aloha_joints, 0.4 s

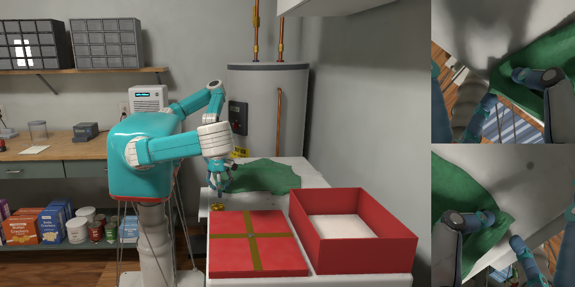R joints 103 60 -86 136 97 -76 -84, 322 -159 25, 5 0 -100, -100 0 -5, 27, tips 0 -21 122, 92 0 113, 0 19 122, -93 0 111. L joints 114 52 -94 137 -81 67 105, 298 122 25, 5 0 -100, 100 1 5, 26, tips 0 21 123, 92 0 112, 0 -18 122, -92 0 112. Torso joints 327. Base. Camera 306 -1214 529, 0 96 -29, 100 -1 -2
[1.993, 0.906, -1.648, 2.390, -1.409, 1.166, 1.834, 0.21, 0.000, 0.021, 0.123, 0.092, 0.000, 0.112, 0.000, -0.018, 0.122, -0.092, 0.000, 0.112, 1.797, 1.048, -1.498, 2.380, 1.693, -1.319, -1.460, 0.21, 0.000, -0.021, 0.122, 0.092, 0.000, 0.113, 0.000, 0.019, 0.122, -0.093, 0.000, 0.111, 0.327, 0.000, 0.000, 0.000]

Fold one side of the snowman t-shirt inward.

[1.993, 0.911, -1.642, 2.382, -1.389, 1.170, 1.817, 0.24, 0.000, 0.022, 0.123, 0.096, 0.000, 0.108, 0.000, -0.022, 0.123, -0.095, 0.000, 0.109, 1.800, 1.050, -1.491, 2.369, 1.714, -1.324, -1.475, 0.24, 0.000, -0.022, 0.123, 0.095, 0.000, 0.109, 0.000, 0.022, 0.123, -0.096, 0.000, 0.109, 0.327, 0.000, 0.000, 0.000]
